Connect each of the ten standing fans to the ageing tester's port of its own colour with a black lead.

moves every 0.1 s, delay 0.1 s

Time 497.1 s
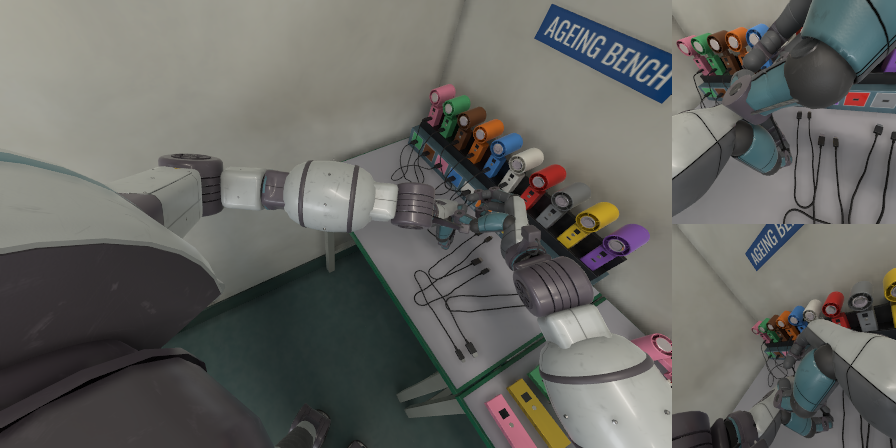C555 R574630356438542566573500568023t524528637i524589638m509555589e615634193 L574666351529593479449496414000t522452653i525429655m509446583e429609349

R505500506
R504501505
R503502506t500499500 Lm500499498
R503502506
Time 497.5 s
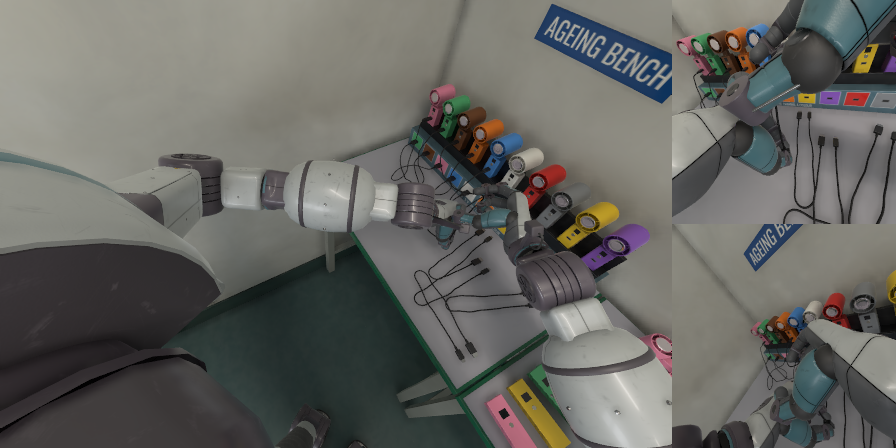C555 R576630359438542566573500568032t524522636i524594638m509555593e616633195 L574666351529593479449496414000t522452653i525429655m509446580e429609349

R504500503
R508496495
R514492486
R520489476e519482476
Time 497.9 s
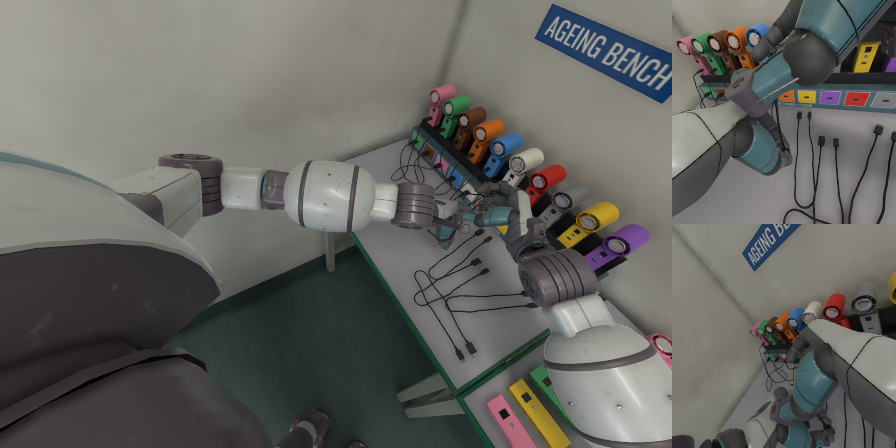C556 R578630358438542566573500568032t524522636i524594638m509555593e618631193 L574666351529593479449496414000t522452653i525429655m509445578e429609349

R525490470499499499500e527473469 L501499500501502501500
R532499467496497495500e536460467 L502496500504506504500
R536511470492495490500e543449473 L503492501508511507500t503485495
R539523479487492485500e545443488 L504489501512517509500
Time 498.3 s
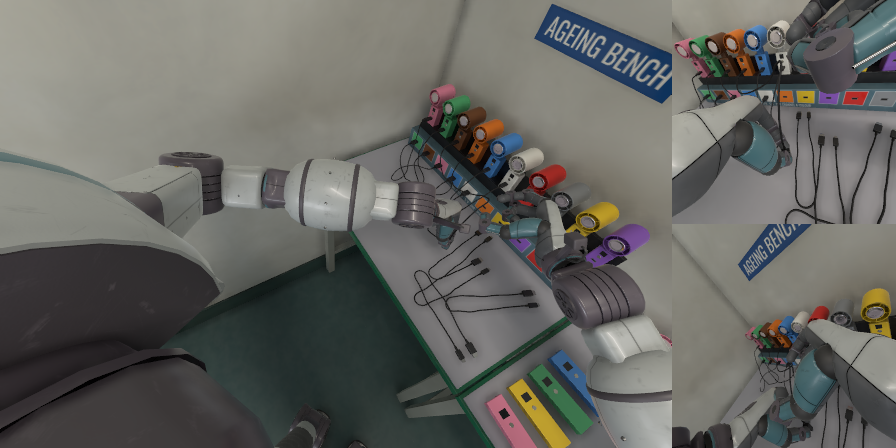C555 R589628346439547564572499570032t524522636i524594638m509555593e631617181 L574665352525595481445498417000t522452653i525429655m509445578e431606352

R539532487484490482500 L505487501516522511500
R537535492483489481500 L505485501518525513500
R530531494485491484500 L504487501516523513500e520475519
R517517497491494490500 L502492500509513508500e513483512
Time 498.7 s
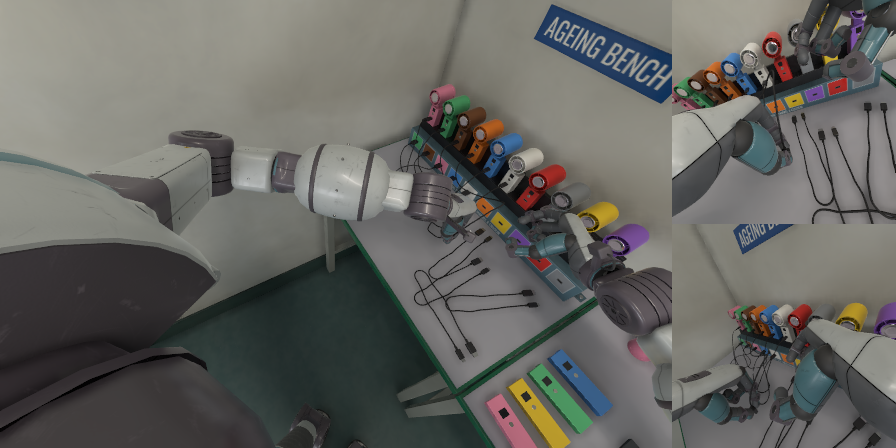C556 R605642340447573544561498579032t524522636i524594638m509555593e644600184 L575660353506600499422504438000t522452653i525429655m509445578e438597359

hold
L500498500
hold
L500500500
